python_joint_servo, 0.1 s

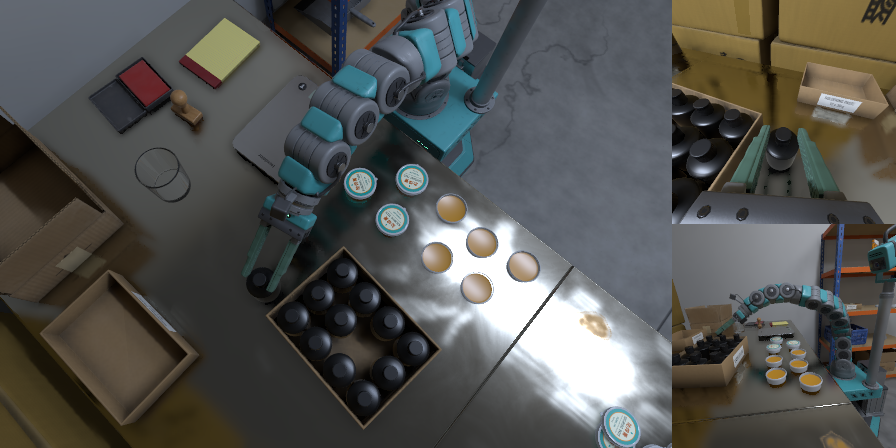R joints 27 4 -23 14 -116 -16 -21, 765 149 886, 82 17 -55, 21 -98 0, 40. Torso joints 212. Camera 793 341 1653, -23 -20 -95, -67 74 1
arm.servo_j([0.480, 0.064, -0.395, 0.248, -2.031, -0.280, -0.366])
arm.gripper.move(0.040)
torso.move(0.212)

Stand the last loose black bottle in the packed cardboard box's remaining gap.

arm.servo_j([0.474, 0.063, -0.398, 0.251, -2.025, -0.277, -0.372])
